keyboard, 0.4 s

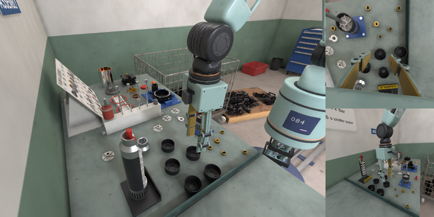R 121 412 421, 1 100 1, 29 1 -96, 74. Base. Camera 508, 0 55 83, 100 1 0

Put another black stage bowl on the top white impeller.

> a1 f19 s2
